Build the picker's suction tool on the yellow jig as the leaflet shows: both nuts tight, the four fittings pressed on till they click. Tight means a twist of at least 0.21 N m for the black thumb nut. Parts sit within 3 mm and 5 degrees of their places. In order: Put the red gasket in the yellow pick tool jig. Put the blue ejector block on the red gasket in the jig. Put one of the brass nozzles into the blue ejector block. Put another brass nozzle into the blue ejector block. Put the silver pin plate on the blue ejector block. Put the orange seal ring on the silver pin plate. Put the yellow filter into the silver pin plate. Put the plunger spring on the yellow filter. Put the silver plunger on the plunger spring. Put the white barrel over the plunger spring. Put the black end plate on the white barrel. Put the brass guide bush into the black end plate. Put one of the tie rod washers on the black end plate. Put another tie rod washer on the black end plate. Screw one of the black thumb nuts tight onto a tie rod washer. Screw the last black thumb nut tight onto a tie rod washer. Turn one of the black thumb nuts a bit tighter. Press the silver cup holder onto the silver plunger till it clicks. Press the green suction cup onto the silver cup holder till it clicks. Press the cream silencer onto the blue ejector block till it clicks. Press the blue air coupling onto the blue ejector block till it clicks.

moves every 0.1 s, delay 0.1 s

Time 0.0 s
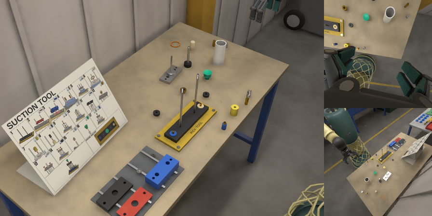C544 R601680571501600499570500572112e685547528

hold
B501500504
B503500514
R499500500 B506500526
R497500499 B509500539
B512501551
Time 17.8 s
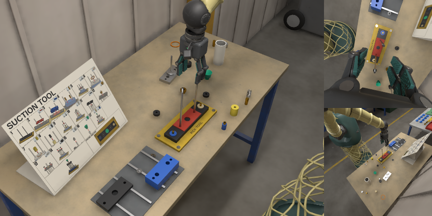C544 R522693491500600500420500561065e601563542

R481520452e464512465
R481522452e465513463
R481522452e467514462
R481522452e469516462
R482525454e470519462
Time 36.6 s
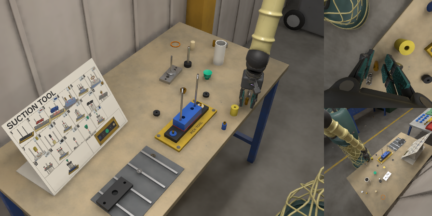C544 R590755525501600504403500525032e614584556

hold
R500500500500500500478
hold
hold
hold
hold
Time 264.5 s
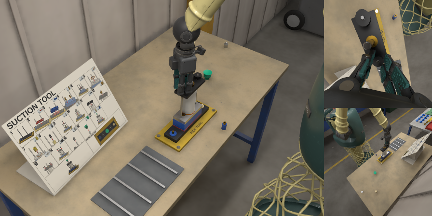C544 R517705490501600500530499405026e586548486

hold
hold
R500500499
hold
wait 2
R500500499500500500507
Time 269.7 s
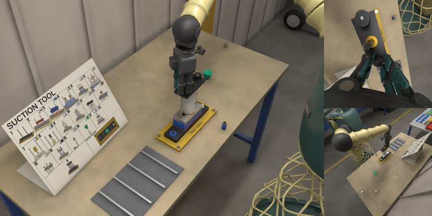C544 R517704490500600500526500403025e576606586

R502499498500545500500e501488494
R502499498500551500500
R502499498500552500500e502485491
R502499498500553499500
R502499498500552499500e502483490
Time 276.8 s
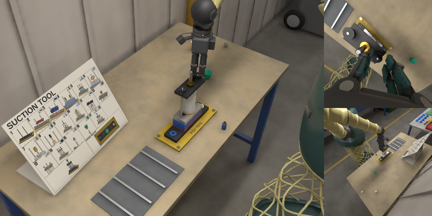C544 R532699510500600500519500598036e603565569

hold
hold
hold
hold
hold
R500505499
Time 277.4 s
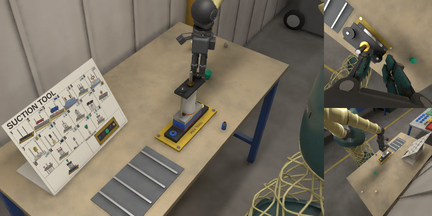C544 R532699510501600500519500598036e603565569

R499511498
R499513498
R500510499
R501505500
hold
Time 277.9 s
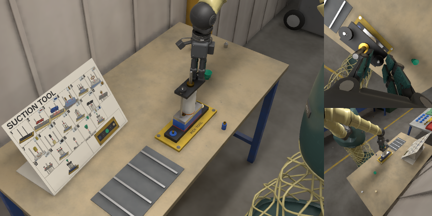C544 R532704509501600500519500598036e599565567

hold
hold
R500500500500500500464
hold
hold
hold
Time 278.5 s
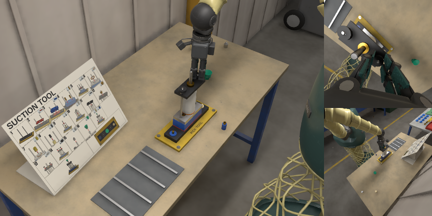C544 R532704510501600500519500598025e599565568

R500500499500507500500
R500500499500519500500e500492488
R499500499500527500500
R499500499500529500500
R499499500500529500500e499485477
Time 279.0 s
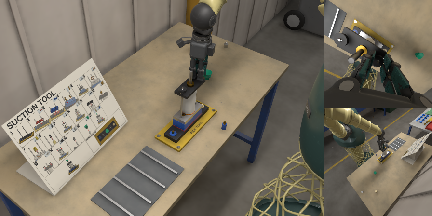C544 R532704510501600500546500589025e599561560

R499499500500530501500e499485477
R499499500501526501500
R499499500501518500500
R499499500500513500500e500495490
R499499500500511500500
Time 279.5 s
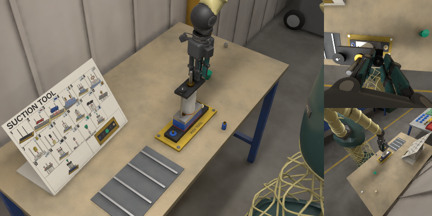C544 R532704510501600500579499561025e598555551

R499499500500511501500
R499499499500511501500e500495490
R499499500501511500500
R499499500500511500500
R499499500500511500500
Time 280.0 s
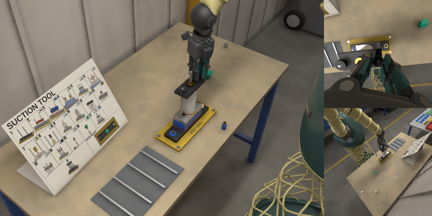C544 R532704510501600500589499546025e598553547

R499499500500511501500e500496490
R499499500501511501500
R499499500501511500500
R499499500500511500500
R499499500500511500500
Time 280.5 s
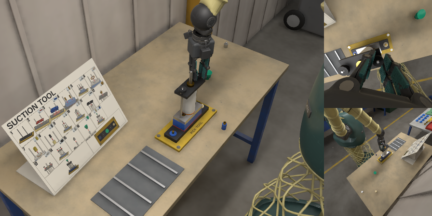C544 R532704510501600500596499529025e598551542

R500500500500497500500
hold
hold
hold
hold
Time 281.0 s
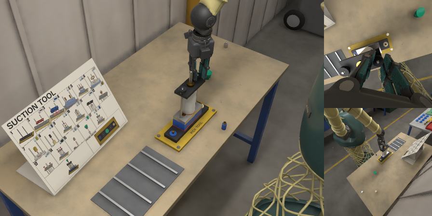C544 R532704510501600500596499529025e598551542

R500500500500500500514
R500500500500500500508
hold
hold
hold
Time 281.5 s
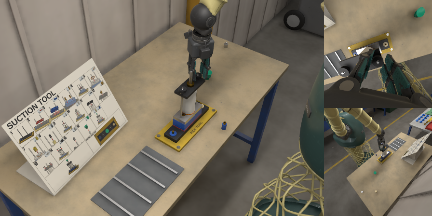C544 R532705510501600500596499529033e598551542

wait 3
R500487499
R500474499e522493508
R501462500e531491511
R501458500e533491511
R500465500e526493508
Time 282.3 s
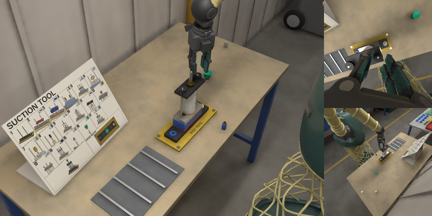C544 R532692510500600500596500529033e610547546

R500478499e516497504
R499490499e507499502
hold
R500500500
hold
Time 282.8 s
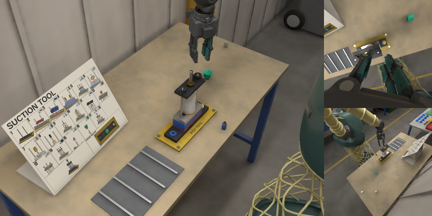C544 R532684510501600500596499529033e614546547

B500500499
B496500490
B489500473
R503499501 B483501457
B478501447
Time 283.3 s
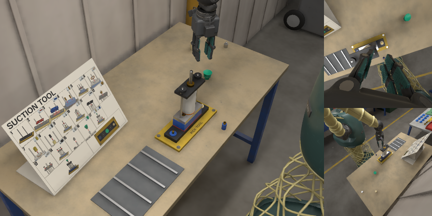C544 R539684517501600500597499523033e628546549

R502499500 B477501446
R500500499 B478501449
R499500499 B482501458
B488500472
hold
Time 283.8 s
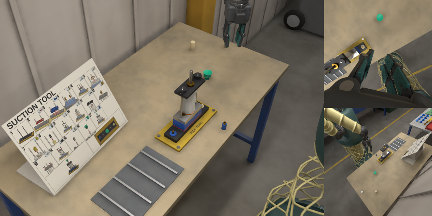C544 R569684535500600500600500505033e658546551

R496501498
hold
hold
hold
hold
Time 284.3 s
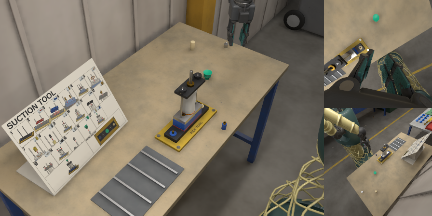C544 R569684535501600500600499504033e658546550

hold
hold
hold
R502506510500499500505
R503513521
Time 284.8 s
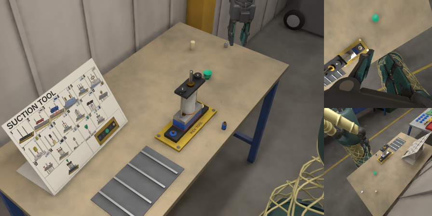C544 R569684536501600500600499504033e658547551

R504520533500498500500e499512521
R506524542500497500500e500516527
R507526545500497500500e500518528
R506526546501497500500e500518526
R506527545501497500500e500519526
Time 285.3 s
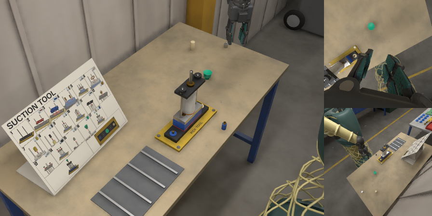C544 R572696556501600499600499509038e658556565

R506527546501497500500e500520526
R506526546501497500500e501520525
R506526546e502521524
R507527545501498500500e502522524
R507527546501497500500e502523525
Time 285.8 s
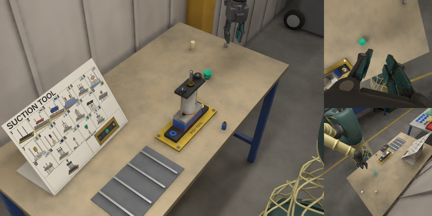C544 R576711581501600499599499513038e659568580

R506526546501497501500e503524524
R506526546501497501500e503525523
R506527545501497500500e503527523
R506526545501497500500e503528522
R506526546501497500500e504528521
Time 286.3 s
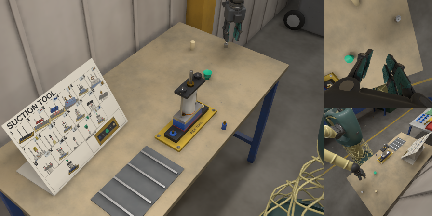C544 R579726606501600499598499519038e662583594

R506526546501497500500e504529521
R506527545501497500500
R505526544501497501500
R505527540501497501500
R504526534e500529515
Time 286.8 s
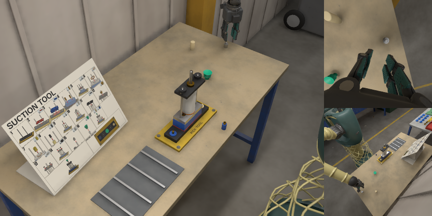C544 R583741631501600499597499525038e663600605

R503522522501499500500
R501516510
R499507503
hold
hold
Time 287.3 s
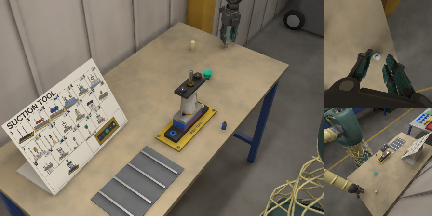C544 R584750639501600500597499526038e662606608

hold
hold
hold
hold
hold
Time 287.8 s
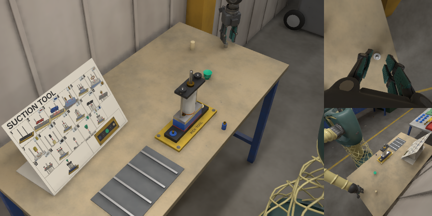C544 R584750639501600500597499526038e662606608

hold
R498505500
R496511501
R497517501
R499519500
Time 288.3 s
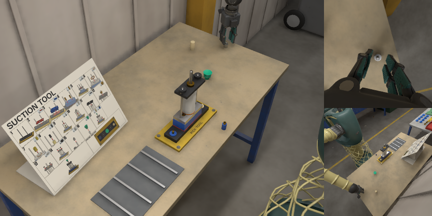C544 R583753640501600500597499526038e659609608

R500516500
R500510499e499509503
R499504499e502505502
Re501502501
hold
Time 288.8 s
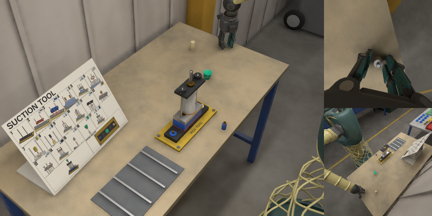C544 R583760640501600500596499526038e657613609

hold
R501499499500500500462
hold
hold
hold
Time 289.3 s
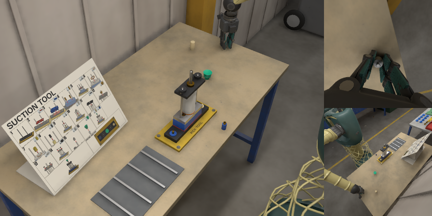C544 R583759640501600500596499526018e658612609

hold
hold
hold
R499488499
R498475495500499500500
R494466483500498500500
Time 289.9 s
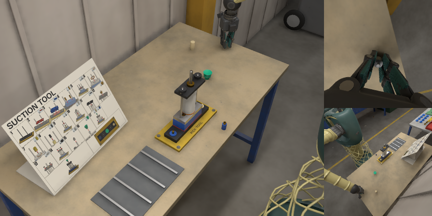C544 R582755639500600500596500527018e659609608

R488463471500496500500e502473488
R483467461500495499500e495474486
R481474456500494499500e489477486
R480478454499494499500e486478485
R479478454499494500500e486479485
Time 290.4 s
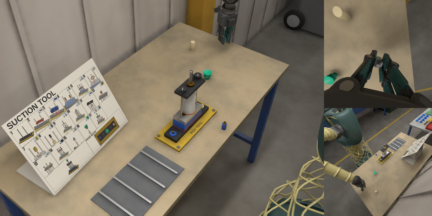C544 R574739619501600500593499536018e656595600

R480478454500494500500e487480484
R480478454500494500500e487481484
R479478454499494500500
R480478455499493500500
R480478454499493500500e486484483
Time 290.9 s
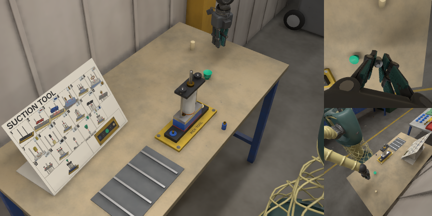C544 R563727594501600501588499547018e647583590

R480478454499494500500e487486484
R480478455500494500500e486486483
R480478454500494500500e485486482
R479478454499494500500e485487482
R480479454499494500500e485488481
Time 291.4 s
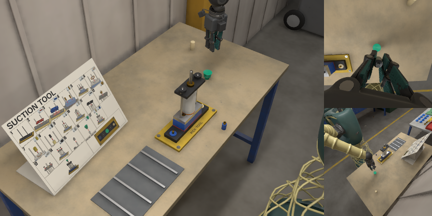C544 R552715569501600501582499557018e639575580

R480479454499494500500e485489481
R480478455499494500500e486489481
R480478455500494500500e485490481
R480478454500494500500
R479478454499494501500
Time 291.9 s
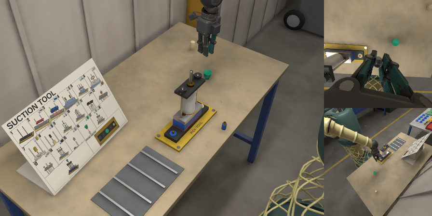C544 R541703544501600501575498566018e630568568

R479478455499494501500e485493481
R480478454499493500500e485495481
R480479454499494500500e484495480
R480479454500494500500e484495479
R480479455500494500500
